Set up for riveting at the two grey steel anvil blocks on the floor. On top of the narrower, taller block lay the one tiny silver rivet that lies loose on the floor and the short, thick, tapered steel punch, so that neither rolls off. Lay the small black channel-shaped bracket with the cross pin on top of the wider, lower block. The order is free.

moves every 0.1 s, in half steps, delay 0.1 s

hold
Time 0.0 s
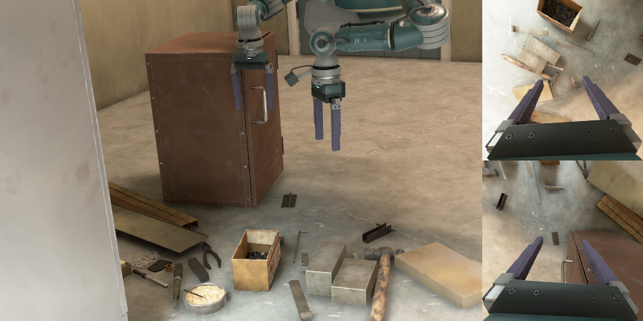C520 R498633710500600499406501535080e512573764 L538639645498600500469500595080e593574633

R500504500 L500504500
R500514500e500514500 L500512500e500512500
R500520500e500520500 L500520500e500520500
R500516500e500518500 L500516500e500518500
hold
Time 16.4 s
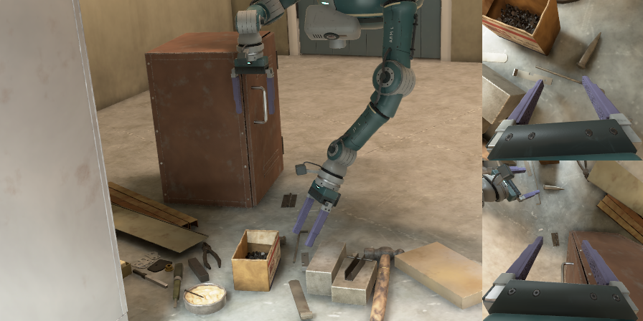C520 R498636710500600499406501535080e512576764 L521706661452586482472504596080e581610666

L493472523503510499500
L484478541504518500472
L478486551505528498500
L477492553505530498469
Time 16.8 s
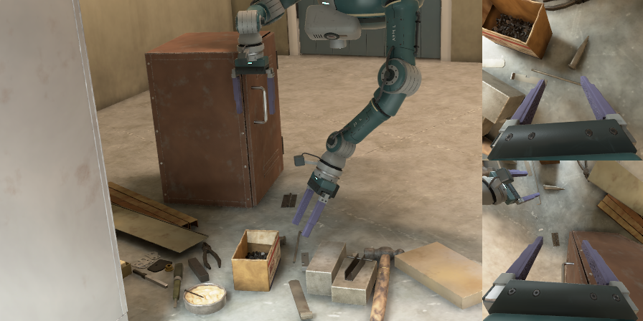C520 R499636710500600499406501535080e512576764 L520702667451586488480503598068e583608662

L482496540505524498500
L489498528503514499500
L497500514503508499500
hold
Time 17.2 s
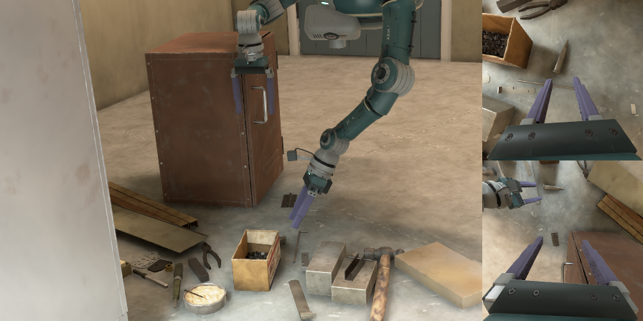C520 R498636710500600499406500535080e512576764 L516701674451587497494501600042e579607661

hold
hold
hold
L494502504500502500538
L485502511500506500500
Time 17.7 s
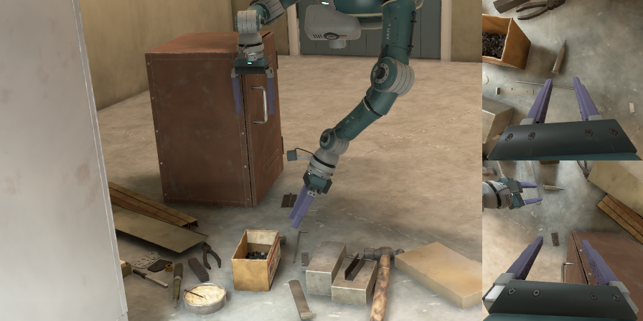C520 R498636710500600499406501535080e512576764 L516701674451587498495500600042e579607661

L473504520502516501500
L464508527502522501500
L464514527502522501500
L467518524503516499500
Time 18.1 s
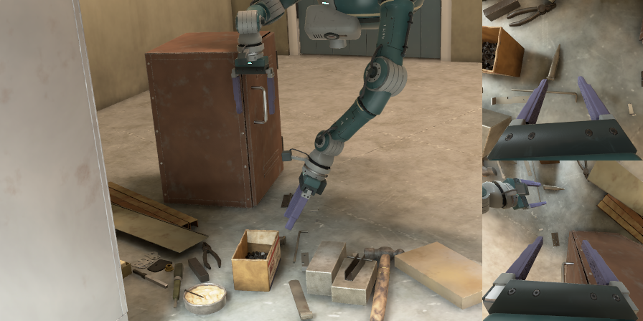C520 R499636710500600499406501535080e512576764 L512702678451587503504499600066e574606663

L480522514
L489520506
L499518502500500500500
L500514500
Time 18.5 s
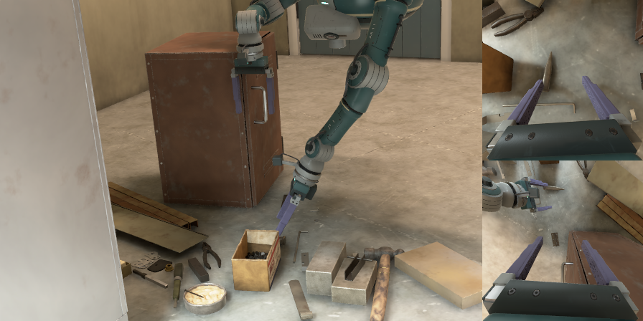C520 R498636710500600499406500535080e512576764 L507706681452587507511498599080e566607670

L500510500
hold
L504506506
L510506506
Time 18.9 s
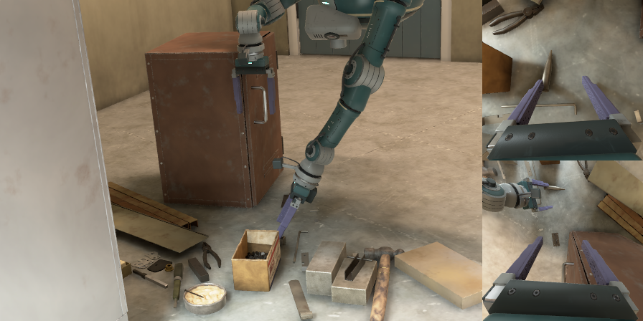C520 R499636710500600499406501535080e512576764 L507707680451587506511499599080e564607674

L521506506
L533506504
L545506500
L556506498
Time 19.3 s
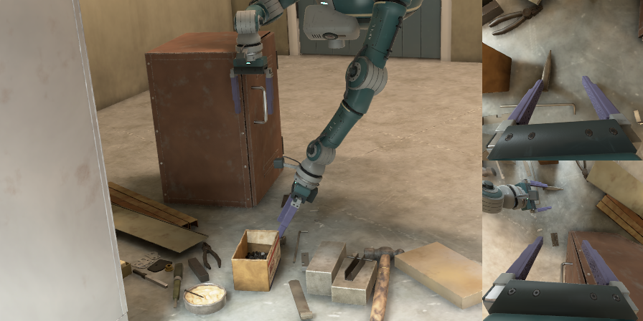C520 R497636710500600499406500535080e512576764 L508707681450587506512499599080e568608672

L556506500
L547506501
L534506500
L525504501
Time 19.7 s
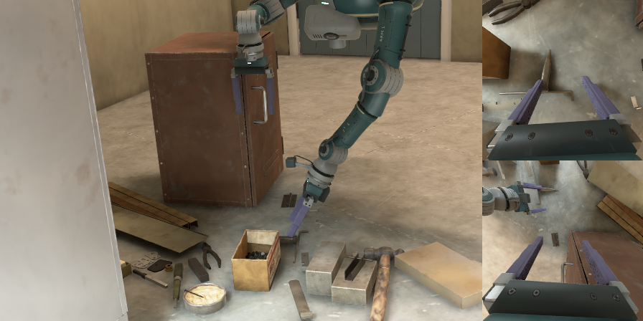C520 R498636710500600499406501535080e512576764 L516707680451587506512500599080e575609668

L520490499
L516476491501498498477e523492468
L505468470501486498500
L496472449498476499462
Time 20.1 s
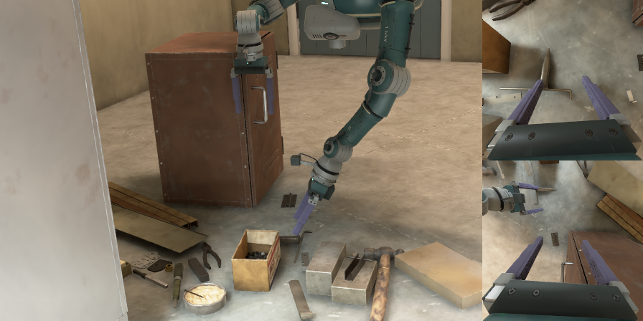C520 R498636710500600499406501535080e512576764 L519705680451587507511499599080e579608664

L490480449498476499500
L493488463498484499500
L496494481
hold
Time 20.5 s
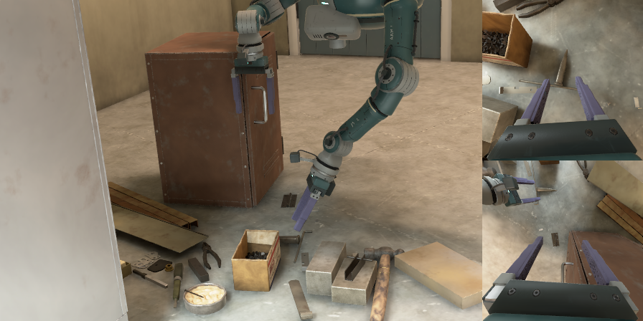C520 R498636710500600499406500535080e512576764 L518701671452587499497500600047e582607660

hold
hold
hold
L491514501500496500500
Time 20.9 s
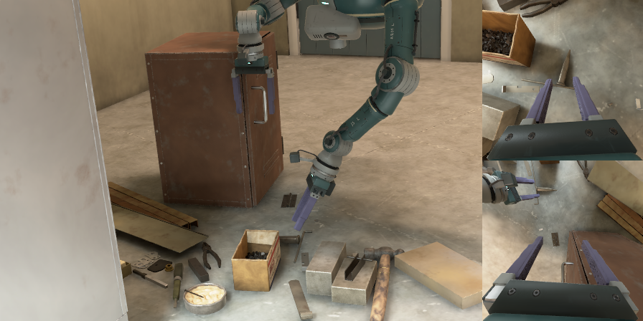C520 R498636710500600499406501535080e512576764 L518701671452588498497500600042e582606659

L483530500499494502500
L478542500499494502500
L482542502500494500500
L489536502500496500500
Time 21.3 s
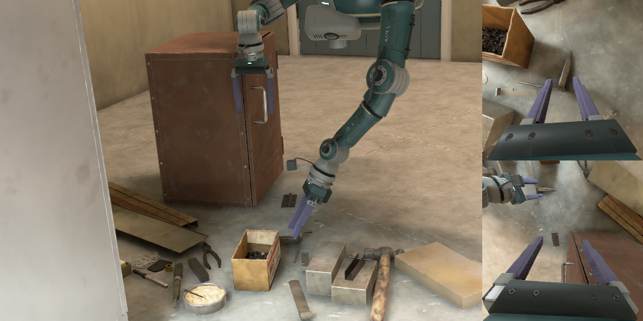C520 R499636710500600499406501535080e512576764 L515707670451587497493500600042e577609666

L496524500
L501514498
hold
hold
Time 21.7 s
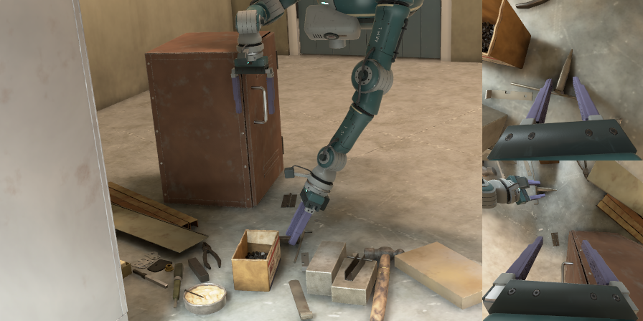C520 R498636710500600499406500535080e512576764 L514711671451587496492500600042e570610675

L500500500500500500460
L500500500500500500460
L500500500500500500460
hold
L502500501500500500464
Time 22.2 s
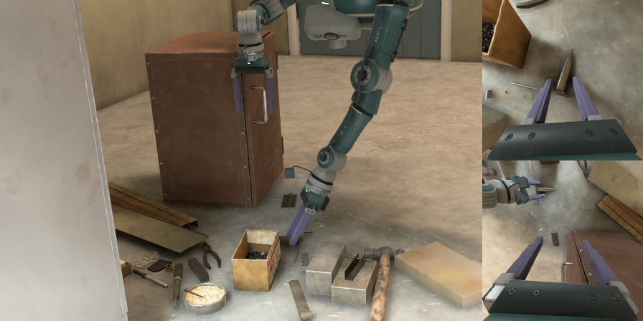C520 R498636710500600499406501535080e512576764 L514711671451587496492500600036e569610676

hold
hold
hold
hold
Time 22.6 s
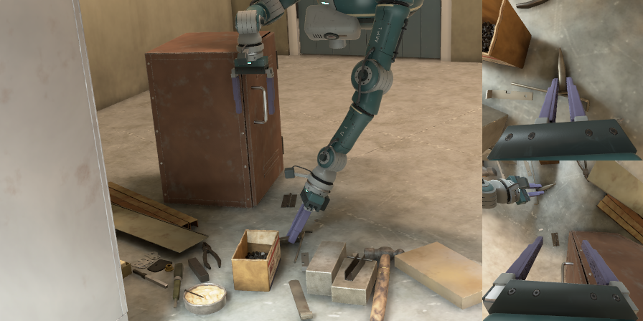C520 R498636710500600499406501535080e512576764 L514711671451587496492500600016e570610675

hold
L500498500
L500494500
L500482500501498503500
L501470498502496505500
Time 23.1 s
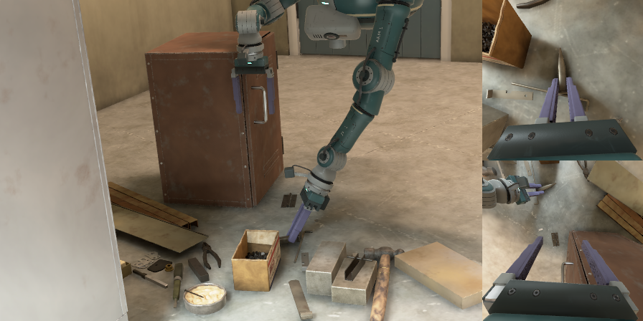C520 R498636710500600499406501535080e512576764 L514711671451587496492500600016e571610674

L505450491506488513500
L510430480505478521500
L520420454502464522500
L529420430499454519500
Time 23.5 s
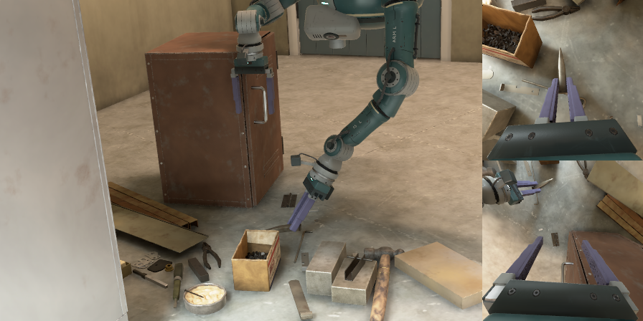C520 R498636710500600499406501535080e512576764 L515702669446584494484497599016e583610665

L538434408496448511500e576490491
L542450392495444502500e553492495
L543472384496442494500e526492493
L540486380497442490500
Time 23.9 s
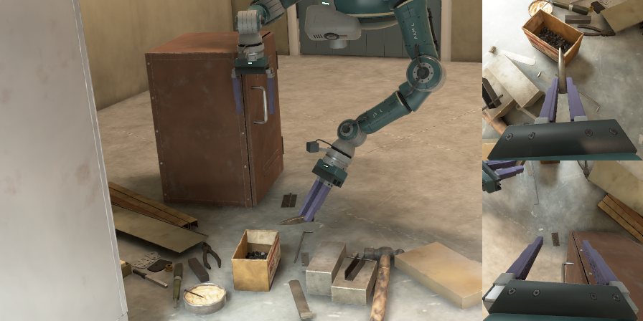C520 R499636710500600499406501535080e512576764 L522689653445579474453496588016e599607662

L536502385502442488500
L534512391507442488500
L528520412511444489500
L519524439512450492500
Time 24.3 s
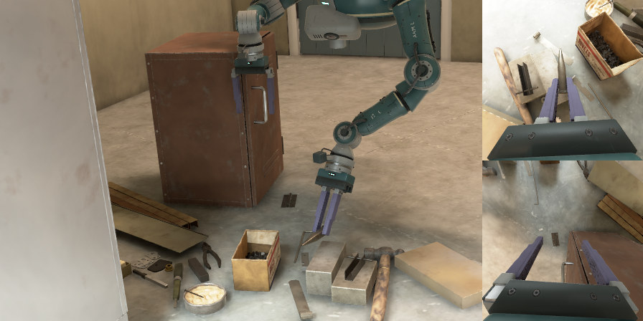C520 R499636710500600499406501535080e512576764 L530689630465583457423500563016e596606659

L512526470508466495500
L505526491505482498500
L502524501
L499518502
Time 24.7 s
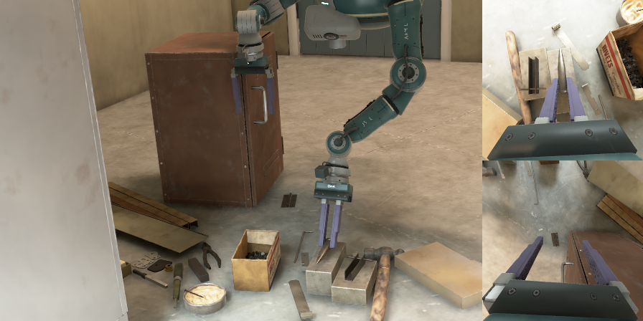C520 R498636710500600499406500535080e512576764 L533694622480587456409500541016e588607660

L500510500
hold
hold
hold
hold
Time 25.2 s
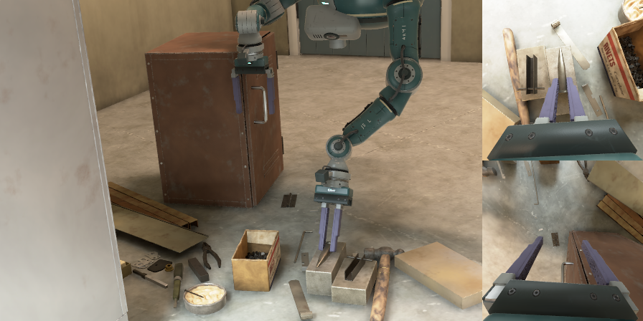C520 R498636710500600499406501535080e512576764 L533696622480587456409500542016e586608661

L500502500500500500516
hold
hold
L500500500
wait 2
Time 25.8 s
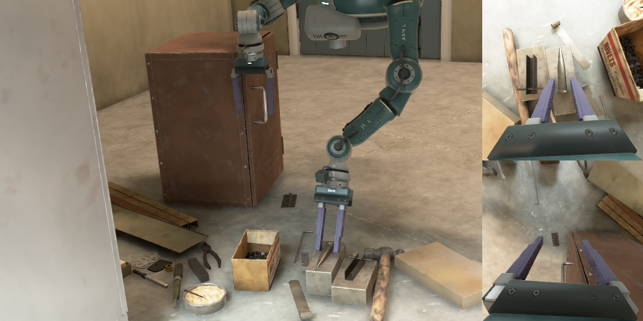C520 R498636710500600499406501535080e512577764 L533696622480587456409500542032e586608661

L502496501
L502488501
L500476504497502501500
L501462515495506502500
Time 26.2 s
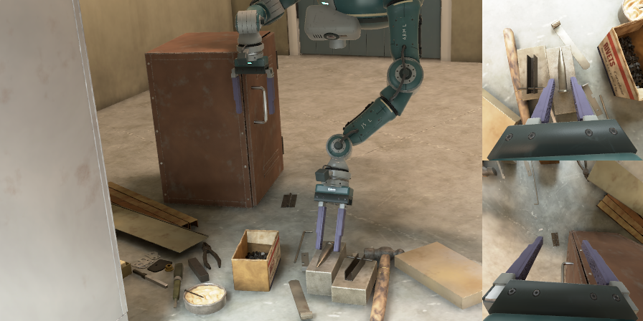C520 R498636710500600499406501535080e512576764 L533695622480587456409500542032e587608661

L501464541492514503500
L501482580490524505500
L501504614490532505497
L499516630492534503500e535520554
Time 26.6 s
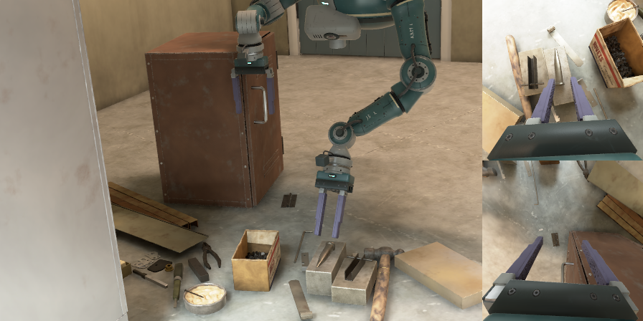C520 R498636710500600499406501535080e512576764 L533689629474584453413501549032e595607661

L499518635494536504500e528518556
L498518632497536503500e522514554
L501518631499536504500
L501516629499534502500
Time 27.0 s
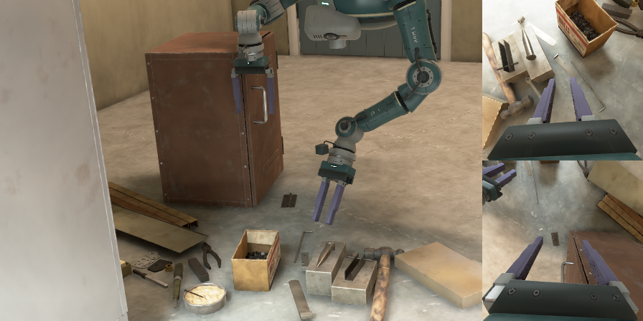C520 R498636710500600499406501535080e512576764 L533692655461582457427502569029e601611672

L505516631499536502497
L504518633501536503500
L505520626502536501500
L505520609502534501500
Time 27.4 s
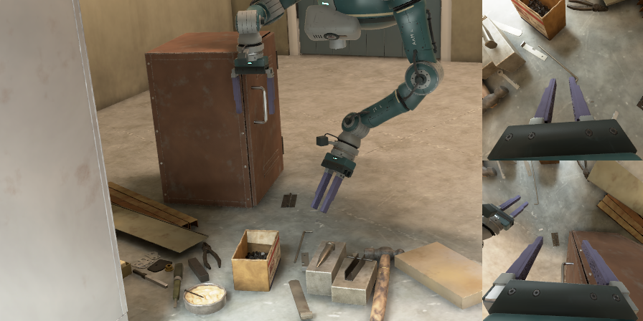C520 R498636710500600499406501535080e512577764 L534696681451580467446501584026e602613681

L502520582503528499500
L502520550503520499500
L499516523501514498500
hold
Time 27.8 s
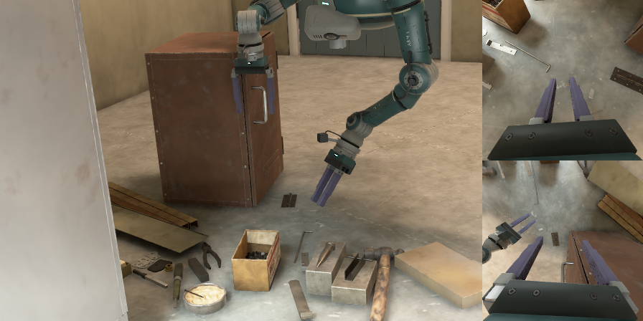C520 R499636710500600499406500535080e512577764 L534699698446581477461500592026e600614687

hold
hold
hold
L497516501500502500500
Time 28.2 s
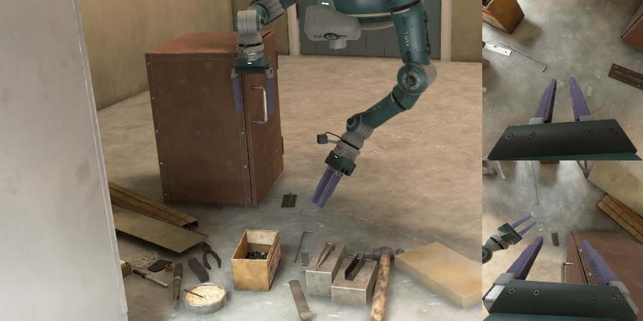C520 R498636710500600499406501535080e512577764 L534700699445581480466500594026e599614687

L496530500500504500500
L491546501499504502500
L489550502501504503500
L491542501
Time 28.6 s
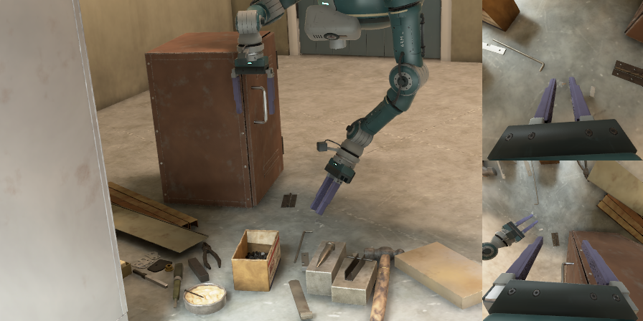C520 R499636710500600499406501535080e512577764 L533707699444581480468500595026e595614689

L496528500501502498500
L501518498
L501512498
L503506499500500500500
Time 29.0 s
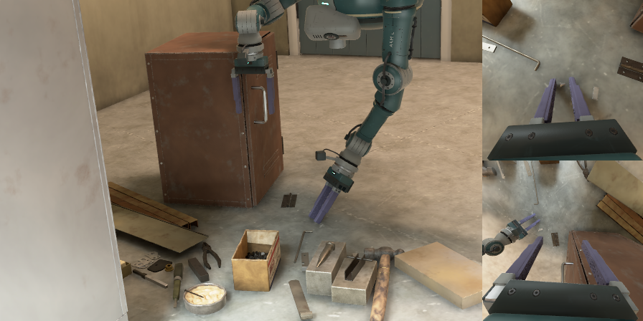C520 R498636710500600499406500535080e512577764 L532712699444581481469500595026e586614694

hold
hold
hold
L502502501501500498497
L502500501
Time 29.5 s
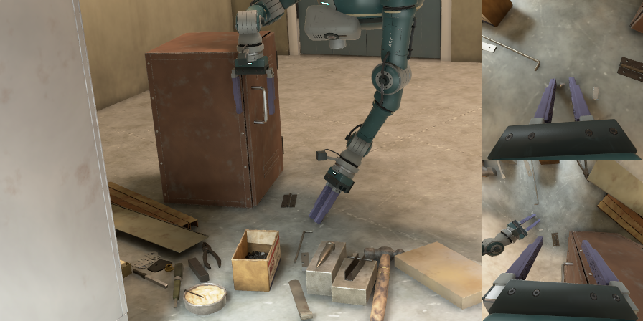C520 R498636710500600499406501535080e512577764 L532712699443580481469500595026e585614694

hold
hold
L502500501500500500497
hold
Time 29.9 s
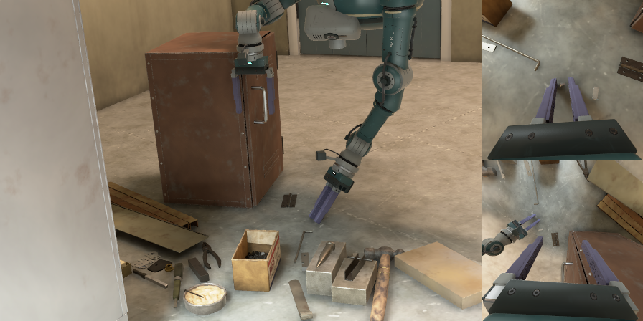C520 R498636710500600499406501535080e512577764 L532712700444581482469500595023e586614694

L500500500500500500497
hold
L500500500500500500497
hold
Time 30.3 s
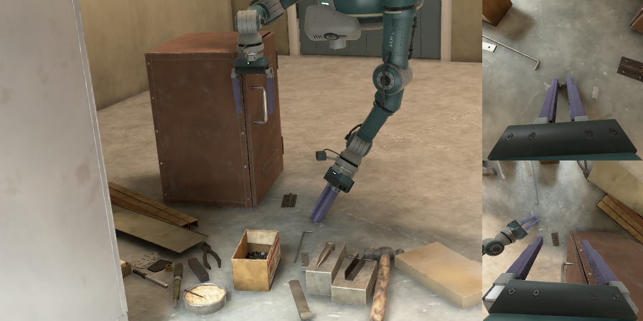C520 R498636710500600499406501535080e512577764 L532712700444581482469500595017e586614694

L500500500500500500497
hold
L501500498500500500497
hold
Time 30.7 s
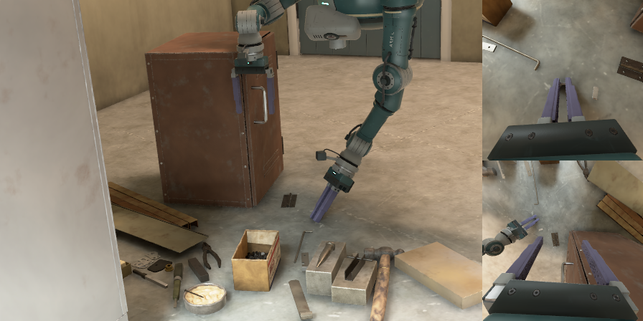C520 R498636710500600499406501535080e512577764 L532712700444581482469500595011e586614694

hold
hold
hold
L499494502
L500486500
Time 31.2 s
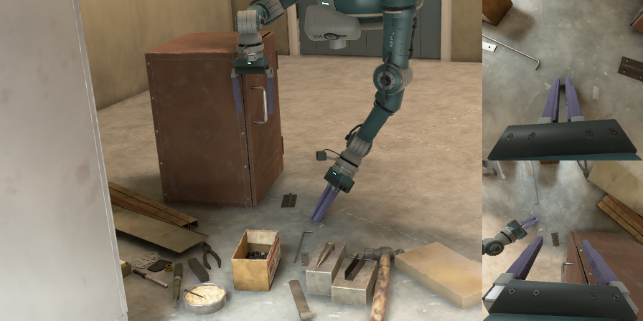C520 R498636710500600499406501535080e512577764 L532712699444581482469500595010e586614693

L501470486499498502500
L502458462498494506500
L504452424497488507500
L506454391496482505500
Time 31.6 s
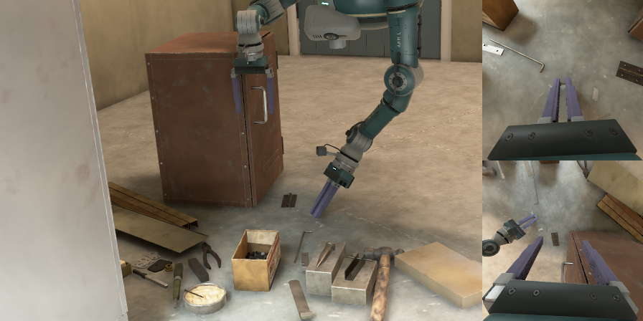C520 R498636710500600499406501535080e512577764 L532707697443580480467500595010e594614689

L505458371499478504500
L503464366499476502500
L504470364499476502500
L505474367500476500500
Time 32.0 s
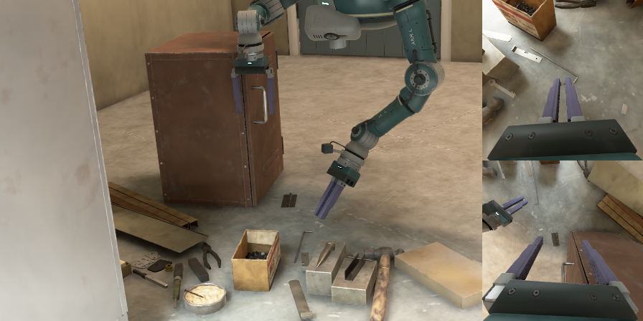C520 R499636710500600499406501535080e512577764 L534699674444578472455500589010e602612675

L505474367502474501500
L504476368503472499500
L507482378501472496500
L506490397502474494500
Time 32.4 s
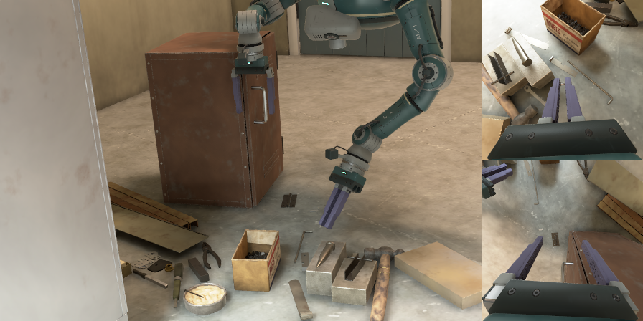C520 R499636710500600499406501535080e512577764 L535694647450579464440499580010e603607662

L505506433501480496500
L503520469501486496500
L503526493
L501520503
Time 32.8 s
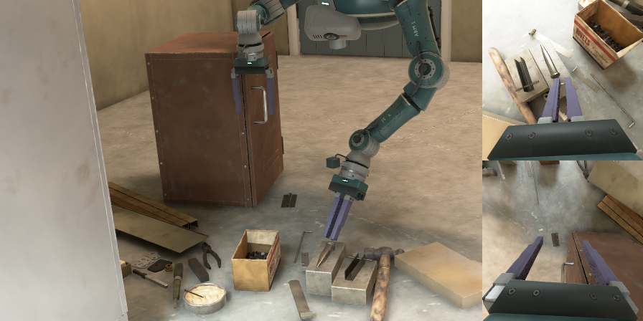C520 R498636710500600499406501535080e512577764 L536693632457580458430500571010e599605658

L501512503
hold
hold
hold
